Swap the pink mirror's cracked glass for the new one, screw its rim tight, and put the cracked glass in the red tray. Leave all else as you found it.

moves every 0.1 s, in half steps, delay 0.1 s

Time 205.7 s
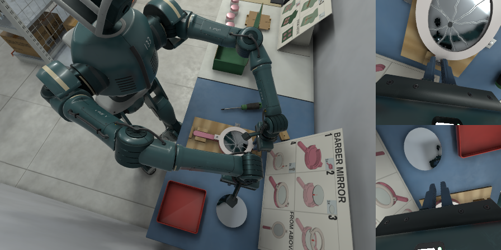C562 R537683287500600500404500527012e464614297 L571706331499600500526500597015e550625398

L501502503500620500500
L500500500500620500500
L500498500498620499500
L500500500498618499500
L500500500500618500500
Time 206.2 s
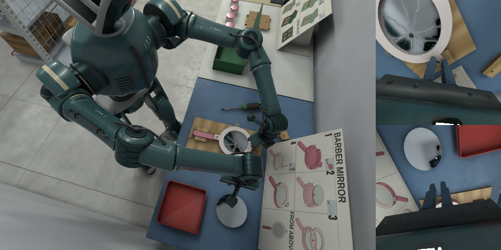C562 R537684287500600500404500527012e464614297 L571706331500600500597500523015e551627400

L501500498500618500500e499498496
L501500498499620502500
L500500500499620502500
L500500500498620499500
L500500500498620499500
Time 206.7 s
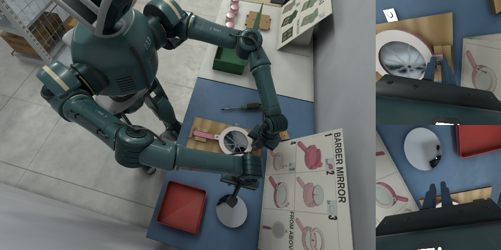C562 R537684287500600500404500527012e464614297 L571706331500600500567500426015e551628400

L500500500500620500500
L500500500500620500500
L500500500500618500500
L500500500500620500500
L500500500499620502500
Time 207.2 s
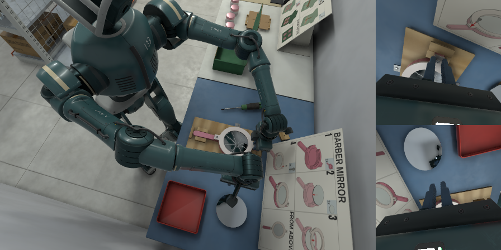C562 R537684287500600500404500527012e464614297 L571706331501600500477500403015e551630401

L500500500499620502500e499498502
L500500500500610500500
L500500500500572500500
L500500500500530500500
L500500500
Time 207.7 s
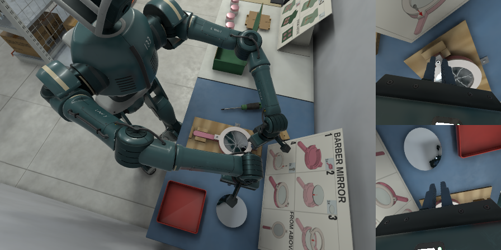C562 R537684287500600500404500527012e464614297 L571706331500600500411500454015e551630401

hold
L500500500500496500496
L500500500500484500500
L500500500500464500497
L500500500500430500500
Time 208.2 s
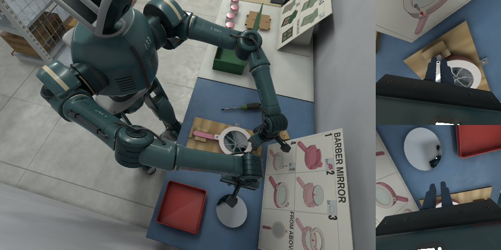C562 R537684287500600500404500527012e464614297 L571706331500600500418500443008e551630401

L500500500500398500500
L500500500500382500500
L500500500500380500497
L500500500500378500500
L500500500502378501500e497488495
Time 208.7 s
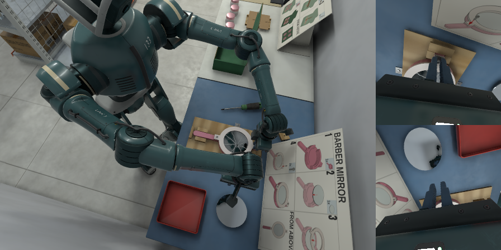C562 R537684287500600500404500527012e464614297 L571706331500600500503500400008e551630401

L500500500502378501500
L500500500502380501500
L500500500501380498500
L500500500501378498500
L500500500500380500500
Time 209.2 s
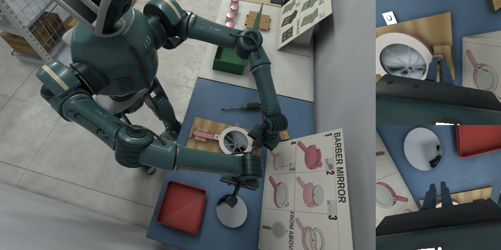C562 R537684287500600500404500527012e464614297 L571706331501600500585500447008e551628400

L500500500500380500500
L500500500502378501500
L500500500502380501500
L500500500500380500500e500486494
L500500500501380498500
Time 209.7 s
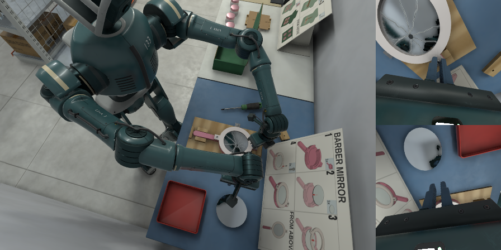C562 R537684287500600500404500527012e464614297 L571706331499600500587500550008e551627399

L500500500503378499500
L500500500502378501500
L500500500500380500500
L500500500500378500500
L500500500502380501500
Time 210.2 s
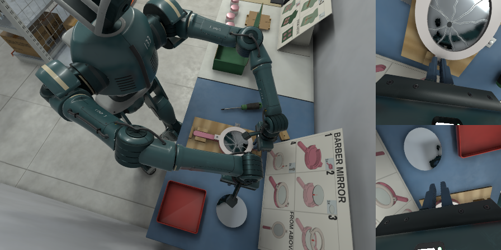C562 R537684287500600500404500527012e464614297 L571706331499600500485500599008e550624399

L500500500502380501500
L500500500503378499500
L500500500501378498500
L500500500500378500500
L500500500500386500500e497486491
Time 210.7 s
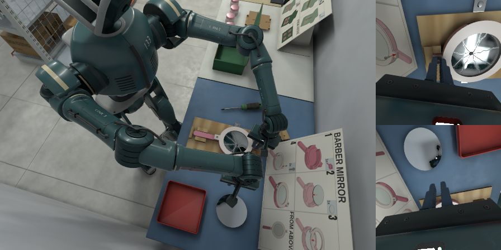C562 R537684287500600500404500527012e464614297 L571706331500600499406500533008e550623398

L500500500502426501500
hold
L499500502500496500500
L499500502500500500500
hold
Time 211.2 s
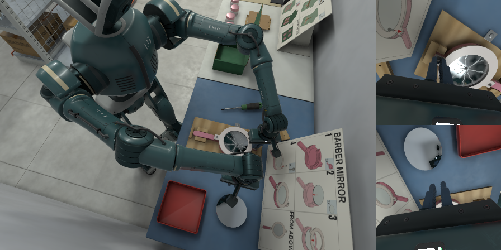C562 R537684287500600500404500527012e464614297 L571706331500600499400500501008e550621397

L500500500500504500507
L500500500500524500500
L500500500500548500500
L500500500500580500500
L498500499499604502500
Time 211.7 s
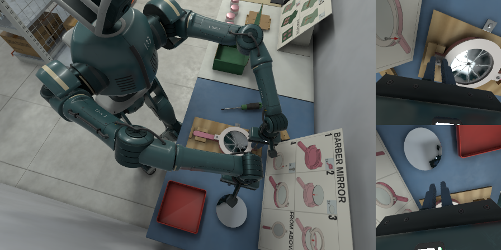C562 R537684287500600500404500527012e464614297 L571706331500600500405500533015e550622397

L500500500499618502500
L500500500498620499500
L500500500498620499500
L500500500498620499500
L502500501500618500500
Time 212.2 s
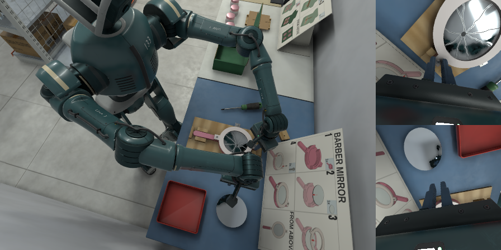C562 R537684287500600500404500527012e464614297 L571706331500600500483500599015e551625399

L500500500500618500500
L499500497500620500500e500504500
L500500500498620499500
L500500500498622499500
L502500501500620500500
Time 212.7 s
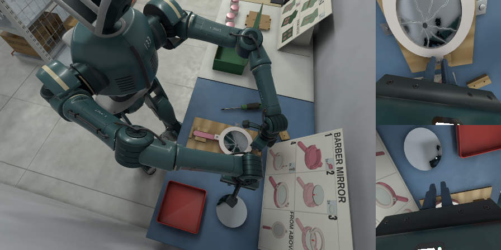C562 R537684287500600500404500527012e464614297 L571706331500600500579500562015e551627399

L500500500500620500500
L500500500499620502500
L500500500499620502500e499498502
L500500500500620500500
L501500498498620499500
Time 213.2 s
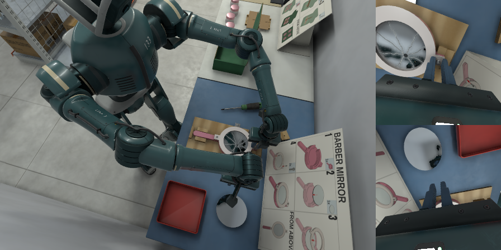C562 R537684287500600500404500527012e464614297 L571706331500600501592500461015e551627399

L500502500500620500500
L499500502500620500500
L500498500499620502500
L500500500499620502500
L500500500498620499500
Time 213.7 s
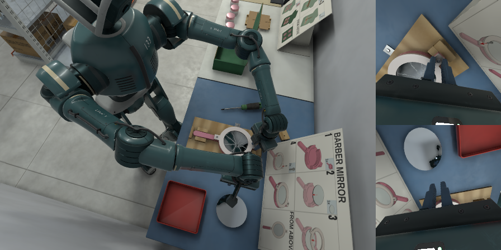C562 R537684287500600500404500527012e464614297 L571706331500600500510500400015e551629400

L500500500498622499500
L500500500500620500500
L501500498500620500500e499498497
L500500500500612500500
L500500500500574500500
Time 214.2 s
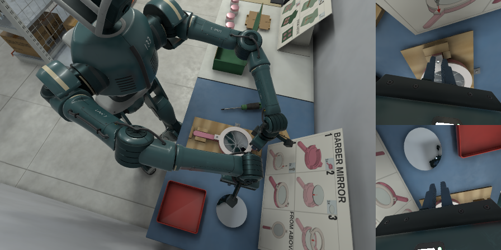C562 R537684287500600500404500527012e464614297 L571706331500600500418500443015e551630401

hold
hold
hold
L501498498500484500496
L503498499500464500500
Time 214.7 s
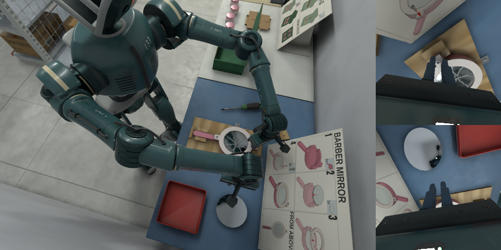C562 R537684287500600500404500527012e464614297 L571706331500600500413500450011e551630401

L502500501500430500497
L500500500500398500500
L500500500500382500500
L500500500500378500500
L500500500502378501497
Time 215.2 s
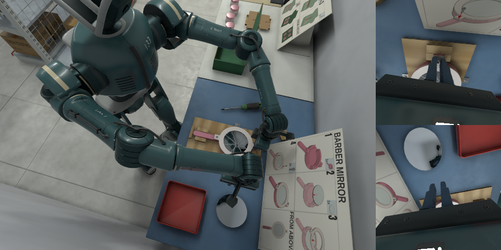C562 R537684287500600500404500527012e464614297 L572706331501600500470500405008e551630401

L500500500502378501500e498492493
L498500499500378500500
L500500500501378498500
L500500500500378500500
L500500500500380500500
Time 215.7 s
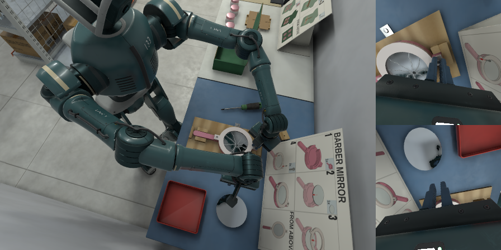C562 R537684287500600500404500527012e464614297 L571706331500600500578500438007e551628400

L500500500500380500500
L502500501502378501500e498488493
L502500501502378501500
L501502498501380498500
L501502498501380498500
